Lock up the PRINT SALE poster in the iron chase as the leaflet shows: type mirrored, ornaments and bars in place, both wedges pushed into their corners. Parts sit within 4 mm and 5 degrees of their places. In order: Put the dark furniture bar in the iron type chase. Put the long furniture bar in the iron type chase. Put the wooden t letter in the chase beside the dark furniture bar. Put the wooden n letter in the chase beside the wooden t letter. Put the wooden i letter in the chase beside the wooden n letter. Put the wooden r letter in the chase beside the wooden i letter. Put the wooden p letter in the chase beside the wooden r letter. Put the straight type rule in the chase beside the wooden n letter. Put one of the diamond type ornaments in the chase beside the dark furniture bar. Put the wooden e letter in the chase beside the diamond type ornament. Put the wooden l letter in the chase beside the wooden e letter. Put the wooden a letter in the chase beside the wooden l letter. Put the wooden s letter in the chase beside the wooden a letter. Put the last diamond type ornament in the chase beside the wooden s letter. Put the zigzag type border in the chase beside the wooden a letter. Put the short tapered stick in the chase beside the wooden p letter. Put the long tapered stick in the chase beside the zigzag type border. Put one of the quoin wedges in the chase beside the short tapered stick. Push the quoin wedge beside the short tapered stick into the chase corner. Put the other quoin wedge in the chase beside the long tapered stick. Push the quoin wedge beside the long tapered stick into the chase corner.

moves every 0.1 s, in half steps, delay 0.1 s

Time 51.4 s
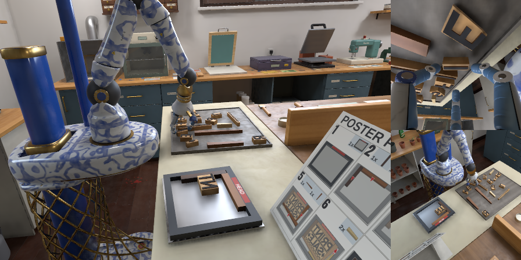C523 R475600506481593533402481498063t500461647i534520647m465520646e451471469

Rt500512500i490494500m510494500
Rt500501499i498498499m500499500
Rt500502498i497494498m500500499
hold
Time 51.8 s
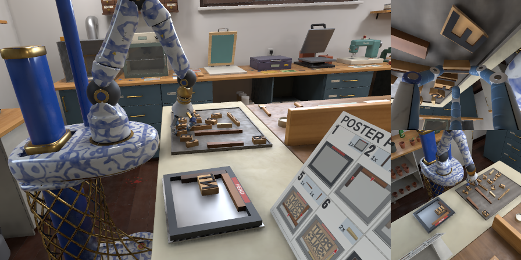C523 R475601506481593533402481498053t500465647i530519647m471516646e451472469

Ri497495498
R500500500i498496499
hold
hold
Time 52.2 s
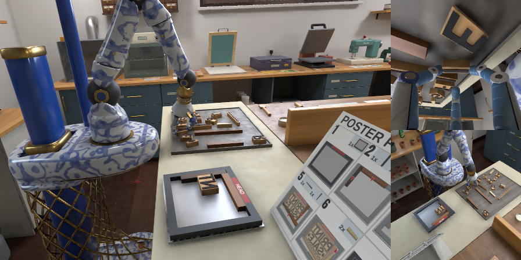C523 R475601506481593533402481498053t500464646i530519647m472516645e452472469

R500490500
R500480500
R500470500
R500464498500498500500
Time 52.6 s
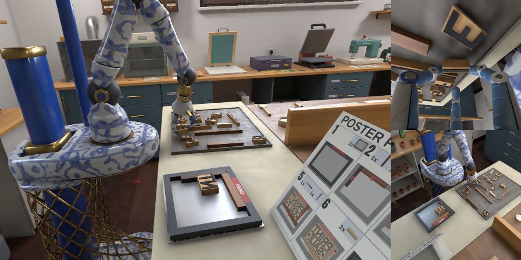C523 R475598506482593533402481498053t500464646i530519647m472516645e448470468

R502468486500490496500
R509476469499480492500
R514484446496464486500
R520486425494450481500
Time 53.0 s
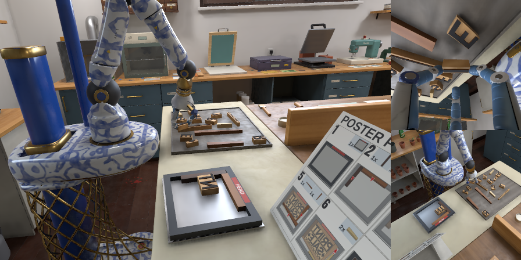C523 R477592499483594529402487484053t500464646i530519647m472516645e442468466

R525490401493434477500i498495498
R529492380491420475500
R532496372487412477500
R532498370486410479500
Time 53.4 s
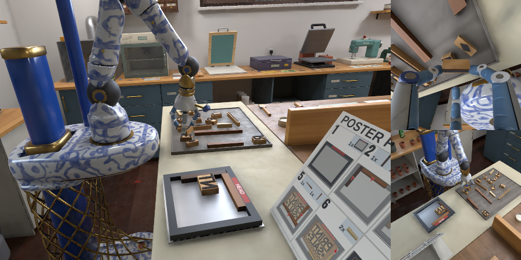C523 R483590475488598516424501435053t500464646i531518646m472516645e439467461

R532498370484408484500
R532498370482408486500
R534498371481410490500
R534498371479410494500
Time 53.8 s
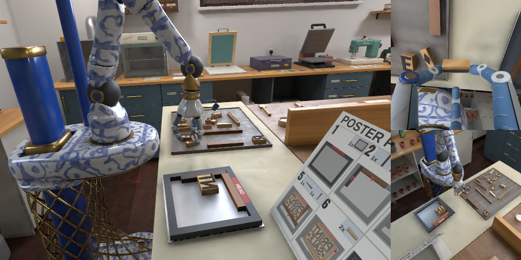C523 R491590447494600499481498402053t500464646i531518646m472516645e441467457

R534498369480408498500
R532498370478408500500
R532498372476410505500
R534498371475412509500
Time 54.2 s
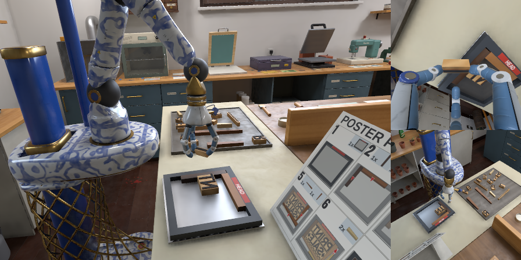C523 R498590419500598482546485413053t500464646i531518646m472516645e445469450

R532500376473414511500
R529502386475420513500e524518459
R524506405479436512500
R520510425481452510500
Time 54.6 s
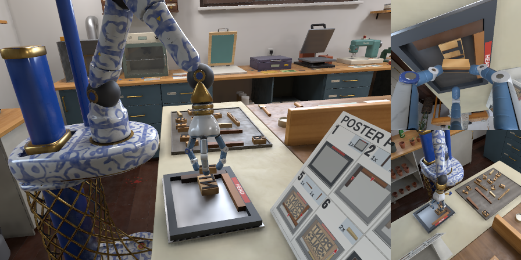C523 R504590395505595468587480454053t500464646i531518646m472516645e450473442

R513512454487468508500
R507514477492482505500
R503510490496492500500
hold
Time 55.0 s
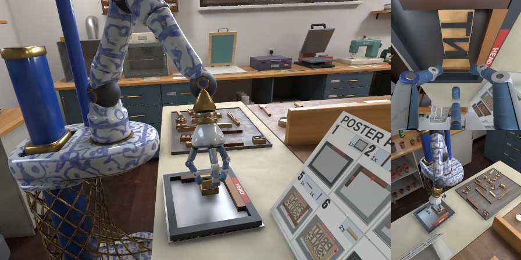C523 R506593388507593463594481470053t500464646i531518646m472516645e454475439

hold
hold
R502508498500498500500
R504514496
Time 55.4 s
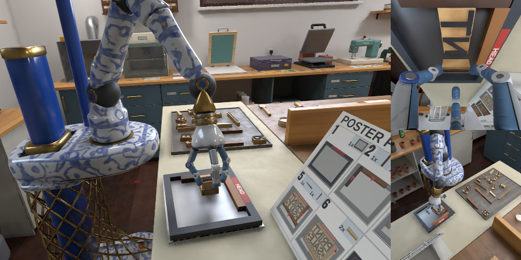C523 R506593388507593463594481471053t500464646i531518646m472516645e454475439

R502520496
R500526498
R500528500i496496500
R500526502
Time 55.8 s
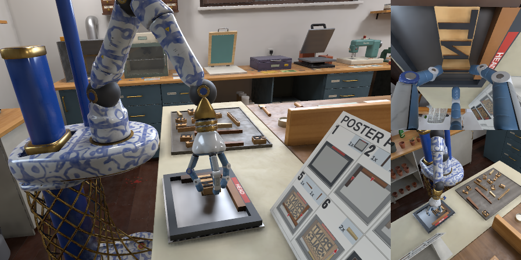C523 R506598387507593463594481471053t500464646i531518646m472516645e458478438

R498520504
R498512504t500502499i497497499
R498506504t500501500i499499500
Rt500499500i501500500
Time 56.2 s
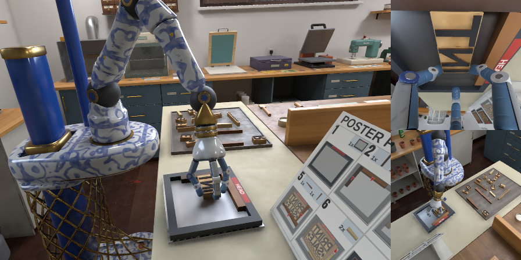C523 R506602388508593463594481471053t500464646i531518647m472516645e460479439

Rt500499500i502501500m499501500
Rt500498500i503501500m498501500
Rt500498500m497502500
Rt500498500
Rm496502501
Rt500499500
Rm497501501
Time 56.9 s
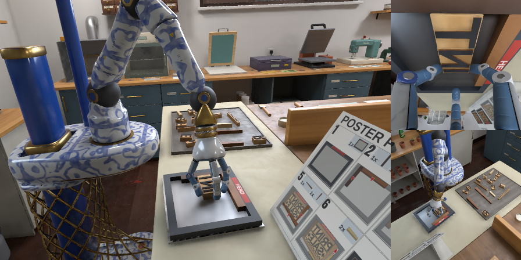C523 R506602388508593463594481471062t500461646i534520647m467519646e460479439

Rm498501500
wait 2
R500492500
R500484500
R500476500
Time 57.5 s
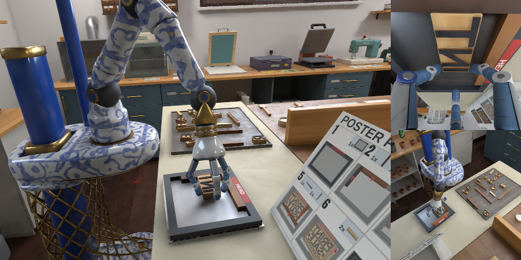C523 R506600388508593463594481471063t500461646i534520647m466520646e459478439

R502470502500498502500t500497500i503501500m498501500
R507472511503488506500
R515478524505476509500
R527482545506458515500i501501500
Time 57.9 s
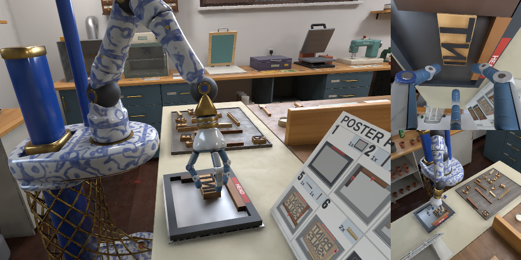C523 R508594391507594465597485479067t500458646i536521647m464521646e455476439

R538486566509440523500
R550488587513420527500
R560490604515404528500
R565492611517394528500
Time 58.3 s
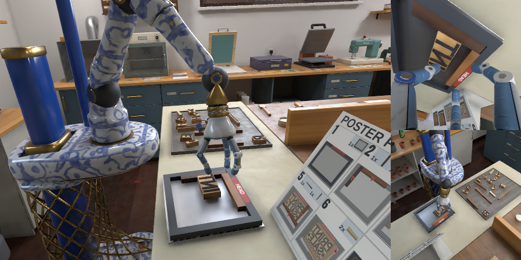C523 R518592409506597477594503535068t500458646i536521647m464521646e455477437

R565494613519392524500
R565496611520392518500e530532466
R565496611520392514500e538540465
R567496611521392508500
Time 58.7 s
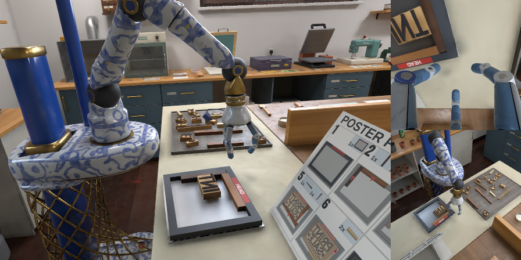C523 R531590434503600493539505592068t500458646i536521647m464521646e461483432

R567498613523390504500
R565498613522390500500
R563498614522392496500
R560498608523396489500
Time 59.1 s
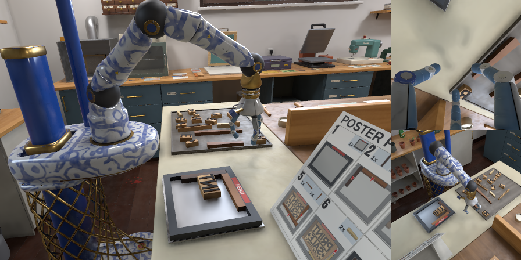C523 R545589459500599511460490591068t500458646i536521647m464521646e473495428

R558500600523404487500
R548504583519422486500
R537510564515440486500
R525514540509462491500
